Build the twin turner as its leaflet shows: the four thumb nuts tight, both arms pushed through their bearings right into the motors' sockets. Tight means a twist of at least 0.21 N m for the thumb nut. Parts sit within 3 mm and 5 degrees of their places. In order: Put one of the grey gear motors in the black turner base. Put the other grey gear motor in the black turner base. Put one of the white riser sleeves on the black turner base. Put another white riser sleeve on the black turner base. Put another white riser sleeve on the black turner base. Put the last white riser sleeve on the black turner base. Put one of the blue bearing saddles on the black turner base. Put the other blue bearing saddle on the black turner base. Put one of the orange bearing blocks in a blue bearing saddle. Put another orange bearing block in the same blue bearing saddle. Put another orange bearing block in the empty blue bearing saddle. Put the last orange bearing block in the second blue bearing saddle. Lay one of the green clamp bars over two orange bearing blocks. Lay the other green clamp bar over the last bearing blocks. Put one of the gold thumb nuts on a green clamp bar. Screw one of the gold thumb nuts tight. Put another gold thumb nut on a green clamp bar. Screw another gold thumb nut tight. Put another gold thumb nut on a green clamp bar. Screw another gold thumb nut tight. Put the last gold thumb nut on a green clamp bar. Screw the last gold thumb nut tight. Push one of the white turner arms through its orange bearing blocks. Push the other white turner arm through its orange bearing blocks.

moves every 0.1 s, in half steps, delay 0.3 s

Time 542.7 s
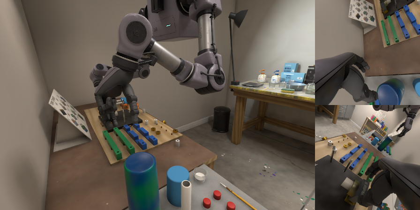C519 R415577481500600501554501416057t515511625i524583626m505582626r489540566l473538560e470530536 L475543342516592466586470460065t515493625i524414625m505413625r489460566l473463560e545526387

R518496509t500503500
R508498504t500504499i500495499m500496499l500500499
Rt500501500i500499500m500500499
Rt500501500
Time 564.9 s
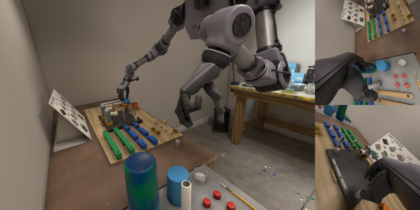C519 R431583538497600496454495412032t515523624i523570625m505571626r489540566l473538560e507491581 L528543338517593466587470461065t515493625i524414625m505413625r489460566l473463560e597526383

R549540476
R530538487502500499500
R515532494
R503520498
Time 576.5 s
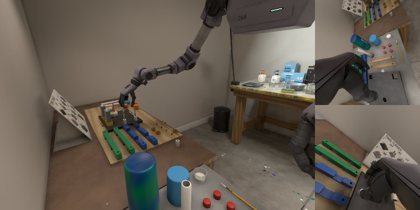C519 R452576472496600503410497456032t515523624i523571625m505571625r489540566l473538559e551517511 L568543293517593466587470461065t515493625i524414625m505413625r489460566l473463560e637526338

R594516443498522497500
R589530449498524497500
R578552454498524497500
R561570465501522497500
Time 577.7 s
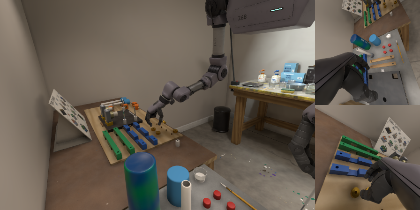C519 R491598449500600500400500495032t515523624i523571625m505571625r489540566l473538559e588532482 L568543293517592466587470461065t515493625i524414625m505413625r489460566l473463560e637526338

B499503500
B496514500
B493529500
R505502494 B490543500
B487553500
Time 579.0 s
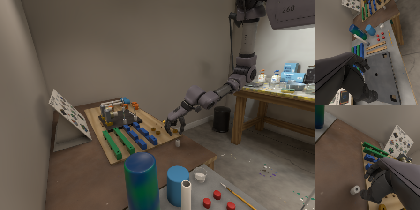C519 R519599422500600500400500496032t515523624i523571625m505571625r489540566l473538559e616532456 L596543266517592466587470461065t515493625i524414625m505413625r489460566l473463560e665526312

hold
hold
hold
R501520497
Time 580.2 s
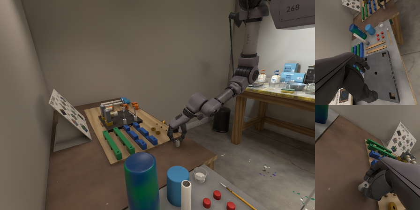C519 R520608420500600500400500495017t515531624i522563625m505563625r489540566l473538559e615533452 L597543265517592466587470461065t515493625i524414625m505413625r489460566l473463560e666526311

R500500500t502522491i499487496r500500497
Rt502522491i499486495m500488495r500500497l500500498
Rl500500498
R498496501r500500497l500500498
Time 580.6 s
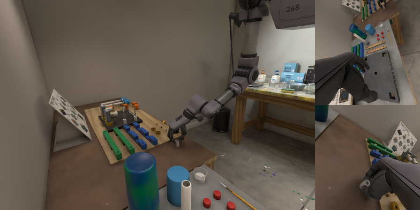C519 R520610421500600500400500495012t515535623i522562625m505562624r489540564l473538557e615533452 L597543266517592466587470461065t515493625i524414625m505413625r489460566l473463560e666526311

R496472505
R489448515t503523490r500501497l500501498
R471442539
R451450563t503524490i499486495m500487494r500501498l500501498
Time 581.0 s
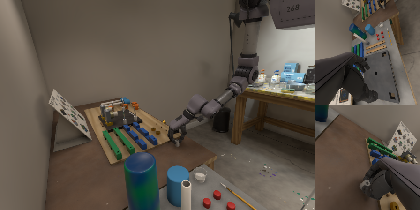C519 R520609421500600500400500495011t515535623i522562625m505562624r489540560l473538555e615533452 L597543266517592466587470461065t515493625i524414625m505413625r489460566l473463560e666526311

R440458575
R439462578
R439462578i499485495r500501499l500501499
R439462578t503525489m500486494
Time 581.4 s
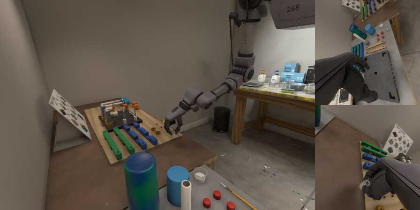C519 R514599428500600500400500495011t515535623i522562625m505562625r488541557l473539552e612531461 L597543265517593466587470461065t515493625i524414625m505413625r489460566l473463560e667526311

R439462578i499485494
R441462577
R439462578t504526488m500486493
R439462581
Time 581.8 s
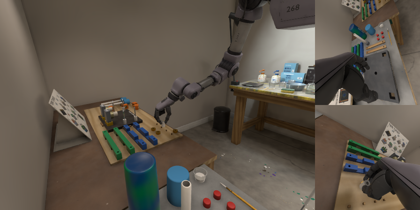C519 R503592443500600500400500495011t515535623i522562625m505562625r488542556l472540551e599525478 L597543265517593466587470461065t515493625i524414625m505413625r489460566l473463560e667526311

R439462581
R438462579
R438462576
R443464576
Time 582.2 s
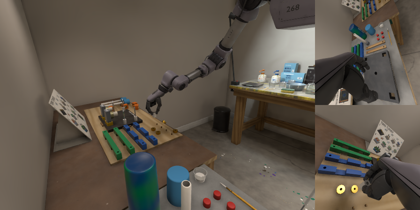C519 R489583461500600500400500495011t514535623i522561625m505562625r488543556l472540551e587514492 L597543266517593466587470461065t515493625i524414625m505413625r489460566l473463560e667526311

R450468566
R457472554
R470480538
R481488525
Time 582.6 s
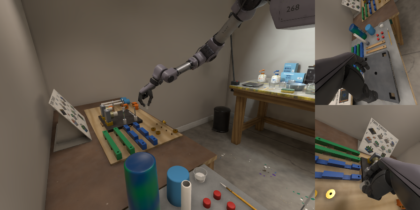C519 R477575478500600500400500495011t515535623i522561625m505562625r488543556l472540551e577503499 L597543266517593466587470461065t515493625i524414625m505413625r489460566l473463560e667526311

R492494513
hold
R500500500
hold
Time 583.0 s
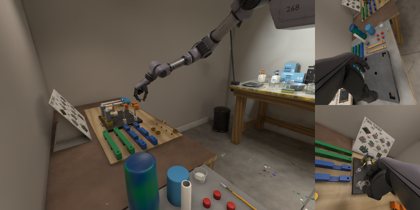C519 R470571487500600500400500495011t515535623i522561625m505562625r488543556l472540551e571498500 L597543266517592466587470461065t515493625i524414625m505413625r489460566l473463560e667526311

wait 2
B501497500
B505489500
B509479500
B514468499
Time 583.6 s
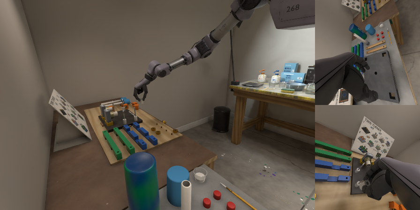C519 R469570487500600500400500495011t515535623i522561625m505562625r488543556l472540551e571498501 L597543266517592466587470461065t515493625i524414625m505413625r489460566l473463560e666526311

B519458499
B522449499
B524444499
B526439499
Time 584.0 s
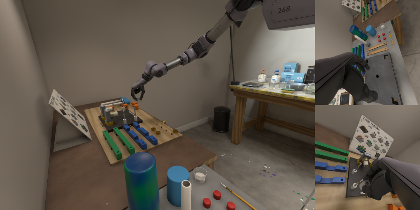C519 R463571492500600500400500496011t515535623i522561625m505562625r488543556l472540551e564498505 L590543270517592466587470461065t515493625i524414625m505413625r489460566l473463560e660526315

B527438499
B527440499
B526443498
B523447499
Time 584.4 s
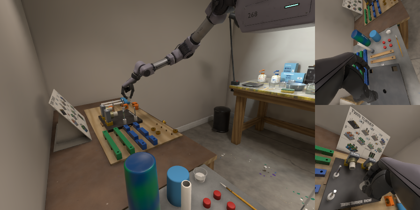C519 R442570507500600500400500496011t515535623i522561625m505562625r488543556l472540551e544498520 L569543285517593466587470460065t515493625i524414625m505413625r489460566l473463560e638526329

B520453499
Rt504525489i499485494m500485492 B516462499
B512473499
B508484500
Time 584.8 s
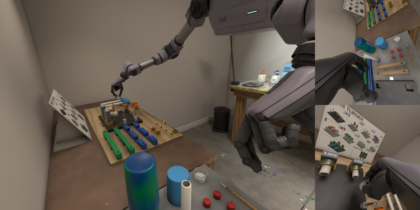C519 R422570520500600500400500496011t515535623i522561625m505562625r488543556l472540551e522498535 L548543298517592466587470460065t515493625i524414625m505413625r489460566l473463560e616526344

hold
hold
hold
hold
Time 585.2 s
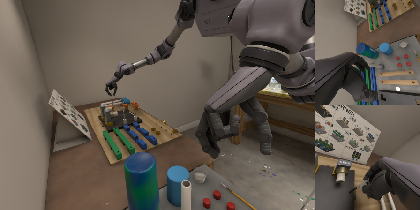C519 R409570530500600500400500496011t515535623i522561625m505562624r488543556l472540551e511498543 L534543307517592466586470460065t515493625i524414625m505413625r489460566l473463560e604526352

hold
hold
R496510501
R492520498
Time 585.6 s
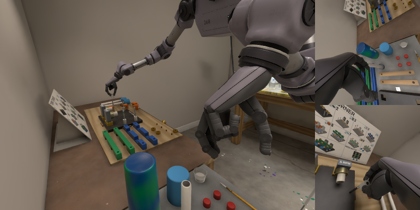C519 R409570530500600500400500496011t515535623i522561625m505562624r488543556l472540551e511498542 L534543307517592466587470460065t515493625i524414625m505413625r489460566l473463560e604526352

R492520496500498500500
R493514497
hold
R499502498
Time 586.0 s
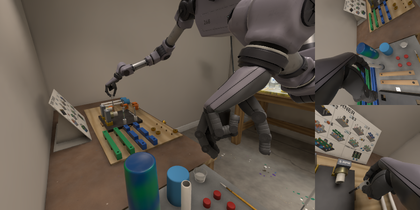C519 R408572530500600500400500496011t515535623i522561625m505562624r488543556l472540551e510500540 L534543307517592466587470460065t515493625i524414625m505413625r489460566l473463560e604526352

hold
hold
hold
hold
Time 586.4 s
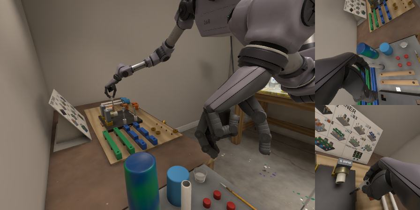C519 R407574530500600500400500496011t515535623i522561625m505562624r488543556l472540551e509502538 L534543307517592466586470460065t515493625i524414625m505413625r489460566l473463560e604526352

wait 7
R503502501501500504500
R504504499500500507500
R506506498500500507500t502525489
R502504499502500506500
R502506499
R500508500
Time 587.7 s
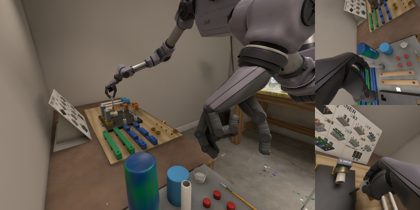C519 R407575530498600501400498496011t515535623i522561625m505562624r488543556l472540551e511503539 L534543307517592466586470460065t515493625i524414625m505413625r489460566l473463560e604526352

R500508500
R500508500
hold
hold
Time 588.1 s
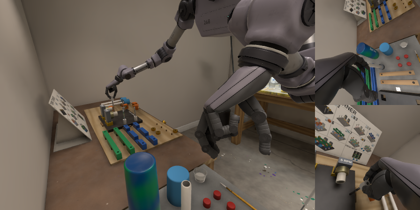C519 R408576529495600502400495495011t514535623i522561625m505562624r488543556l472540551e512504538 L534543307517592466586470460065t515493625i524414625m505413625r489460566l473463560e604526352

hold
hold
hold
R500508500
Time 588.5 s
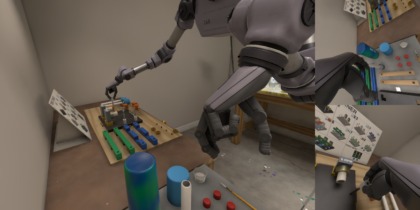C519 R408577529495600501400495496011t514535623i522561624m505562624r488543556l472540551e512505537 L534543307517592466587470460065t515493625i524414625m505413625r489460566l473463560e604526352

R500516500
R499518498
R499514498
R500510500
R500508500t504525489m500485492
R500506500
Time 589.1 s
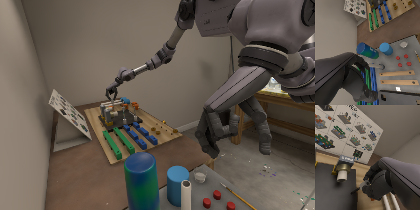C519 R408580529495600501400495495011t514535623i522561624m505562624r488543556l472540551e511506535 L534543307517592466586470460065t515493625i524414625m505413625r489460566l473463560e604526352

hold
hold
hold
hold
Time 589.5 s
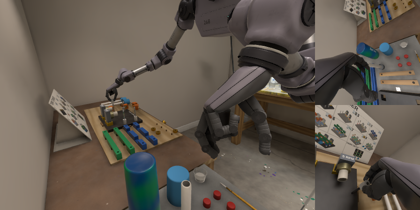C519 R408581529495600501400495495011t514535623i522561624m505561624r488543556l472540551e511507534 L534543307517592466587470460065t515493625i524414625m505413625r489460566l473463560e604526352

R500524500
R500548500
R502562499
R500562500
R500556500
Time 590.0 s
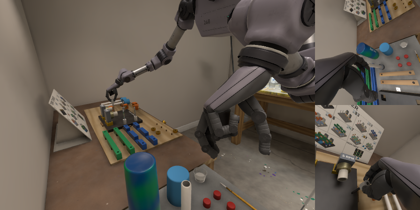C519 R407583530495600501400495495011t514535623i522561624m505561624r488543556l472540551e511508532 L534543307517592466587470460065t515493625i524414625m505413625r489460566l473463560e604526352

R500546500
R500534500
R500524500t503520493i499489496m500488494
R500512500t501507498i500496499m500496498
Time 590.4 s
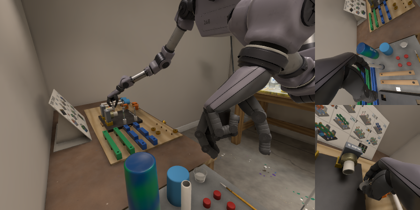C519 R407596529495600501400495495011t514535623i522561624m505561624r488543556l472540551e507513522 L534543307517592466586470460065t515493625i524414625m505413625r489460566l473463560e604526352

Rt500499500i500501500m500501500
hold
Ri500501500m500501500
Rt500500499
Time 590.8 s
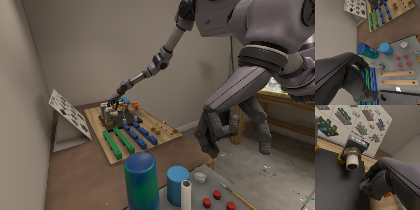C519 R407601529495600501400495495012t514534624i522561625m505561624r488543556l472540551e504514517 L534543307517592466586470460065t515493625i524414625m505413625r489460566l473463560e604526352

Rt500498500i500503500m500503500
Rt500493500i501506500m500506500r500499503l500499502
Rt501493501i501507500m500506500r500498506l500498505
Ri500503501m500503501r500497507l501498506
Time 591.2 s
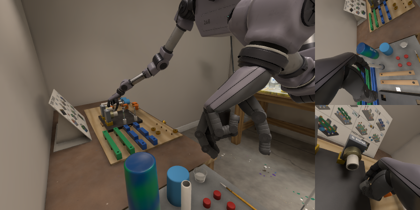C519 R407601529495600501400495496016t514533623i522563625m505564625r488543556l472540551e504514517 L534543307517592466587470460065t515493625i524414625m505413625r489460566l473463560e604526352

R501480502m500499501r500499506l500499505
R501450502r500500504l500500503
R499426503m500499500l500500502
R498412501
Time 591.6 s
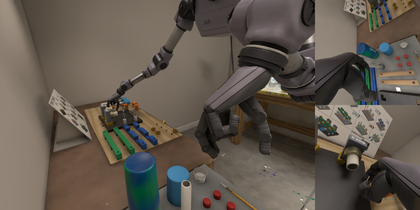C519 R407601529495600501400495496029t515526624i523570625m505570625r489540561l473538556e504514517 L534543307517592466587470460065t515493625i524414625m505413625r489460566l473463560e604526352

R506412491t500497501i500503500m500504500r500500501
R517420479499496498500t500497501
R535444456499490498500t500498500
R555470431499486498500
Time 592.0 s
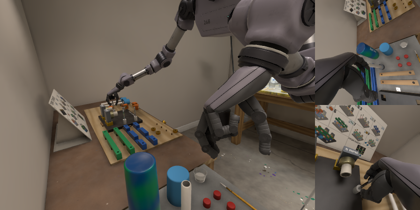C519 R408590530495600502400495496028t515525624i522569626m505568625r489540565l473538559e510510529 L534543307517593466587470460065t515493625i524414625m505413625r489460566l473463560e604526352

R569492416498484497500
R570500415498484497500
R570500415499484498500
R572502414499486498500
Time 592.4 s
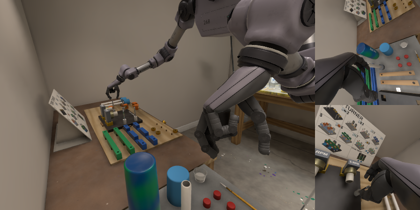C519 R414575521495600502401495490034t515522625i523572626m505572626r489540566l473538559e517503542 L534543307517593466587470460065t515493625i524414625m505413625r489460566l473463560e604526352

R572502414498486497500
R568500415498486497500
R569502416499486498500
R570502415499486498500
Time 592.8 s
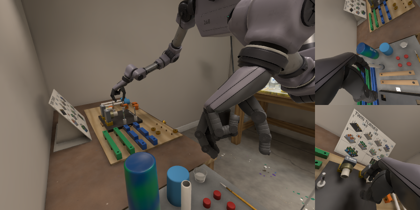C519 R429574503496600501402496479035t515522624i523572626m505572626r489540566l473538559e526506543 L534543307517592466586470460065t515493625i524414625m505413625r489460566l473463560e604526352

R570500415501488497500
R568500415501488497500
R568500412499486498500
R571502412499486498500
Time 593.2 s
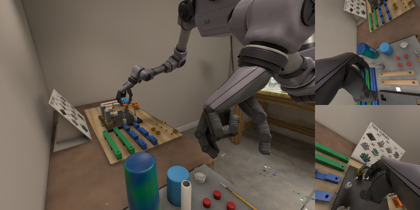C519 R442575487497600500404497471035t515522624i523572626m505572626r489540566l473538559e538515535 L534543307517592466586470460065t515493625i524414625m505413625r489460566l473463560e604526352

R569510416501486497500
R567520418499484496500
R560540425498484497500
R552564438499484498500
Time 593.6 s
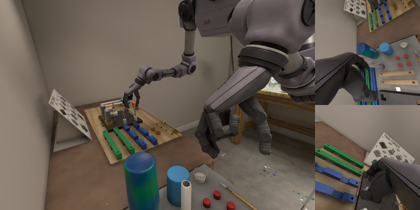C519 R459574467498600500408498461035t515522624i523572626m505572626r489540566l473538559e553526517 L534543307517592466586470460065t515493625i524414625m505413625r489460566l473463560e604526352

R535576459499488498500
R519574478499490498500
R507560493500494500500
R503546498500496500500
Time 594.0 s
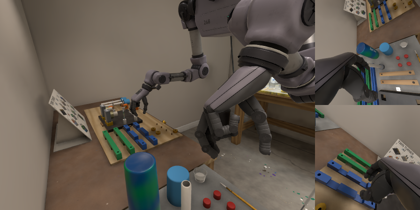C519 R471583451499600500413500451035t515522624i523572626m505572626r489540566l473538559e566530495 L534543307517592466586470460065t515493625i524414625m505413625r489460566l473463560e604526352

R500526500
R498508501
hold
hold
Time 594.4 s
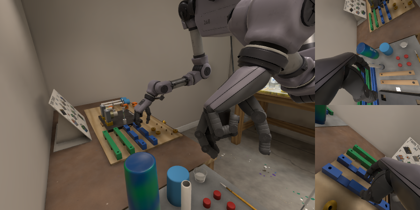C519 R474595448500600500415500447035t515522624i523572626m505572626r489540566l473538559e567531492 L534543307517592466586470460065t515493625i524414625m505413625r489460566l473463560e604526352

R500500500
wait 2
R500504500
R497520499
R497536499t500502500i500496500m500498500
R497540499t500506500i499493500m500494500
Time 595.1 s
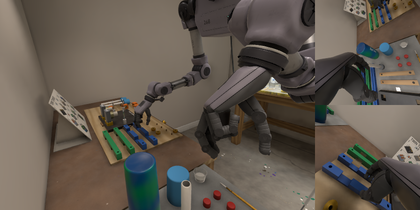C519 R474597448500600500416500446035t515522624i523572626m505572626r489540566l473538559e566531492 L534543307517592466587470460065t515493625i524414625m505413625r489460566l473463560e604526352

R498536501t500509500i499493500m500491500
R498530501t500510500i499493500
R500522500t500499500i499494500m500494500
R500512500t501505498i500495498m500497498
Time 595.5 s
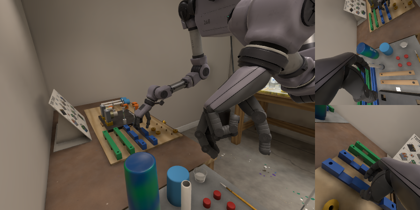C519 R474603448500600500416500446030t515524624i522568626m505570626r489540566l473538559e564531491 L534543307517592466586470460065t515493625i524414625m505413625r489460566l473463560e604526352

Rt502518494i499491496m500492496r500500498l500500498
Rt503530489i499487495m500489495r500500497
Rt504533487i499485495m500487494l500500497
Ri499484494m500486494r500500497
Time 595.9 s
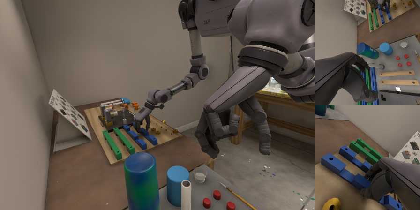C519 R473608448500600500416500446021t515527625i522563626m505563626r489540566l473538559e563532491 L534543307517592466587470460065t515493625i524414625m505413625r489460566l473463560e604526352

Rr500500497l500500498
R500496500l500500498
R500470500r500500497l500500498
R500438500
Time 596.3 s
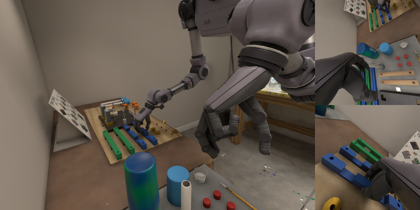C519 R473608448500600500416500446018t515530624i522563625m505563625r489540563l473538556e563532491 L534543307517592466587470460065t515493625i524414625m505413625r489460566l473463560e604526352

R497414499r500501497l500501498
R497400502
R490398510
R480400521t504530488r500501499l500501499
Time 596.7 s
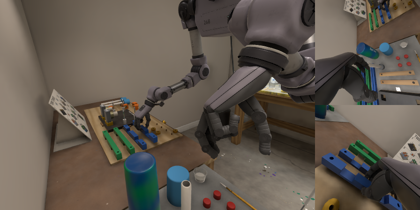C519 R473602448500600500416500446018t515530624i522563625m505563625r489540559l473538554e565531492 L534543307517592466586470460065t515493625i524414625m505413625r489460566l473463560e604526352

R464414539
R451432556
R438454569
R433476575
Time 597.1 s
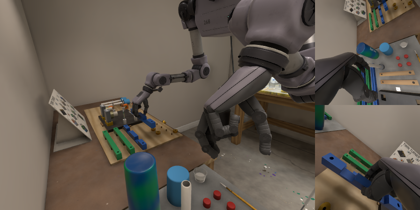C519 R471581450500600500416500446018t515530624i522563625m505563625r488542557l473539552e565530496 L534543307517592466587470460065t515493625i524414625m505413625r489460566l473463560e604526352

R431490576
R430496578
R428498579
R430500578
